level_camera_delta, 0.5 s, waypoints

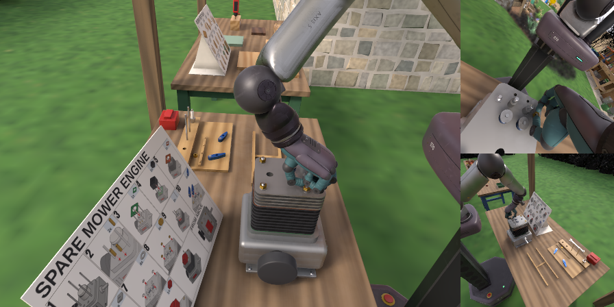R 163 410 448, 0 100 0, 98 0 -20, 1, tips 17 34 106, 19 58 109, 7 44 64, -10 41 57, -22 41 52. Base. Camera 628, 1 59 81, 100 -3 0

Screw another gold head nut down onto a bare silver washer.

R501500501500384500504t500497500i500503500m500500502r500499501l500499501 B500500500
